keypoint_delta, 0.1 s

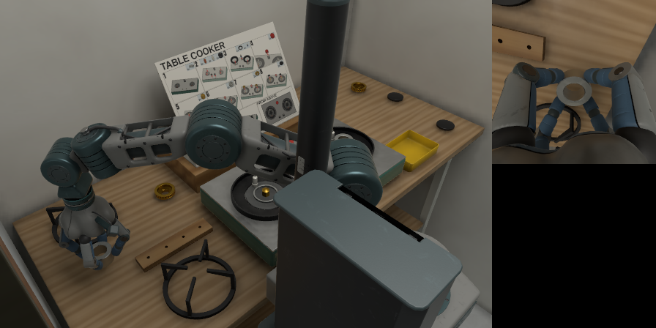R -346 753 607, 0 100 0, -99 0 -12, 47, tips 0 -33 157, 34 0 157, 0 33 158, -33 0 157. Base. Camera 832, -1 64 77, 100 2 0

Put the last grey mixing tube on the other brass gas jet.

R522443511486499497515499501t500510497i486500495m500484494r515500495
